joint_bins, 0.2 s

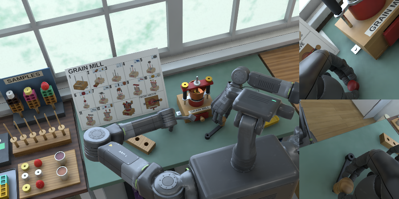R joints 72 44 -74 94 108 -78 -71, 426 -137 48, 0 0 -100, -43 90 0, 26, tips 15 23 125, 24 64 126, 6 65 125, -10 40 66, -21 39 59. L joints 85 37 -102 111 40 -62 74, 485 84 16, 0 1 -100, -96 27 1, 16, tips 15 -29 125, 24 -61 126, 6 -59 126, -10 -40 66, -21 -39 59. Torso joints 256. Base. Camera -462 348 1387, 63 -12 -77, -26 -96 -7

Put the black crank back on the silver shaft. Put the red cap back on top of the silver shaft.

128 128 128 128 128 128 128 30 128 129 127 128 127 127 128 127 128 128 128 128 128 128 128 128 128 128 128 128 128 128 1 128 127 127 128 129 128 128 127 128 128 128 128 128 128 128 128 128 128 128
